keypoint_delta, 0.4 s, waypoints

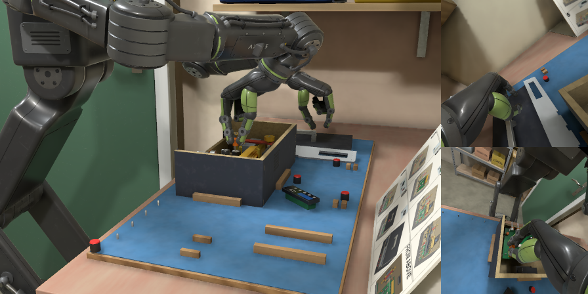R 29 252 899, -10 99 -13, -77 1 64, 3, tips 15 38 125, 24 53 126, 6 58 126, -10 41 60, -21 41 55. L 248 301 1196, 17 98 -6, -93 18 33, 8, tips 15 -31 124, 16 -64 125, 6 -44 74, -10 -40 66, -21 -39 60. Base. Camera 390, 0 29 96, 100 1 0

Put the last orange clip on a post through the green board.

R492522513517499501516499480t501506498i499497499m500497499r500500500l500500500 L500500500505500499496502502t500500500i500501500m500500500r500500500l500500500 B500500500
